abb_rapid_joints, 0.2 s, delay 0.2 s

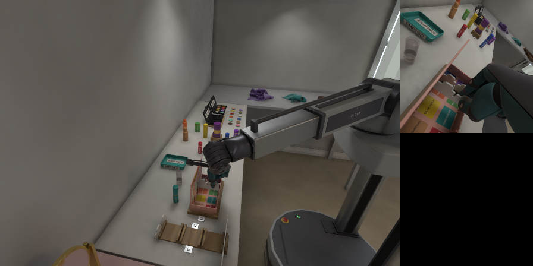R joints -32 80 224 -30 -101 125, 650 262 852, 2 2 -100, -5 -100 -2, 0, tips 15 40 122, 23 54 121, 6 54 123, -8 29 64, -17 31 57. Torso joints 670. Base. Camera 602 887 1391, 15 -88 -46, -98 -18 2
MoveAbsJ [-32.1,80.5,223.7,-29.7,-101.0,125.1], vmax, fine, tool0;
g_MoveTo 0.0;
Set_thumb [14.5,40.0,121.8];
Set_index [23.0,53.8,120.9];
Set_middle [6.2,54.2,122.5];
Set_ring [-7.6,28.5,64.5];
Set_little [-17.2,31.1,56.8];
Set_torso [670.5];
Set_base [0.0,0.0,0.0];

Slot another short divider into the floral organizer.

MoveAbsJ [-32.2,79.9,223.8,-30.1,-100.1,124.6], vmax, fine, tool0;
Set_thumb [15.0,48.9,118.6];
Set_index [22.3,49.8,119.9];
Set_middle [5.7,50.0,121.0];
Set_ring [-7.7,28.7,63.7];
Set_little [-16.8,31.2,57.3];
Set_base [0.0,0.2,0.0];
